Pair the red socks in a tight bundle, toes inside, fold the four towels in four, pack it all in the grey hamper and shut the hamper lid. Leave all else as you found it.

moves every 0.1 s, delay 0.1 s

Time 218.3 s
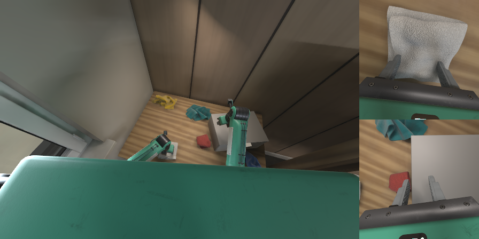C558 R568669354494594534597497525040e559652250 L476721316500600501598500482076e410648252 E503558

L501501482
hold
hold
hold
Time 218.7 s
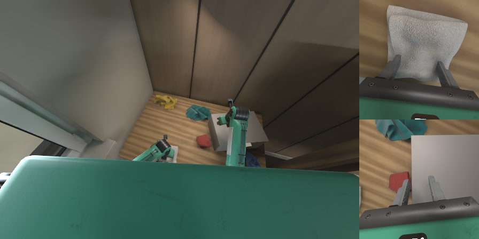C558 R568669354494594534597497525040e559652250 L476721309500600501598500482076e409648248 E503558

R494499502500507503500 L499493498
R487500505500514505500 L499484499e494498504
R482500507499517506500 L499479500
R482500508499516505500 L498479502500500500493
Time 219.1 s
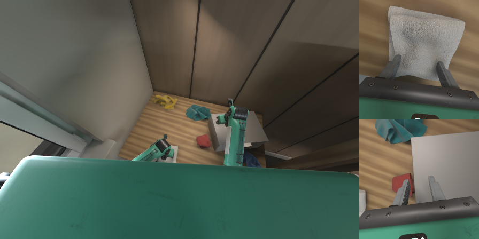C558 R566669355494594534599500516040e554651251 L476718309500600500598500482076e408648248 E503558

R482500508499516505500e481496509 L498480504501499499495
R483501508499516506500e490497508 L497481506503497499493
R483501509499516506500e496498509 L496481509505496499500
R484501509498515505500e500498510 L494483511505495499500
